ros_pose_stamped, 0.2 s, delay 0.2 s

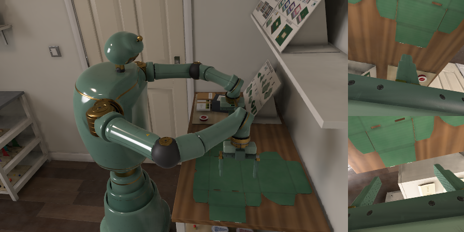R 570 -265 178, 0 -21 -98, 100 1 0, 110. L 561 126 179, 0 22 -98, -100 0 0, 0. Base. Camera 485 -972 845, -16 85 -51, 99 15 -7
right_pose: {position: {x: 0.5700, y: -0.2648, z: 0.1782}, orientation: {x: 0.700, y: 0.706, z: -0.075, w: 0.073}}
right_gripper: {position: 0.1100}
left_pose: {position: {x: 0.5613, y: 0.1257, z: 0.1788}, orientation: {x: -0.704, y: 0.702, z: 0.079, w: 0.076}}
left_gripper: {position: 0.0000}
base: {forward: 0.0000, left: 0.0000, turn_left: 0.000}

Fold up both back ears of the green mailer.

right_pose: {position: {x: 0.5702, y: -0.2651, z: 0.1420}, orientation: {x: 0.700, y: 0.706, z: -0.076, w: 0.072}}
left_pose: {position: {x: 0.5619, y: 0.1259, z: 0.1433}, orientation: {x: -0.704, y: 0.702, z: 0.079, w: 0.075}}
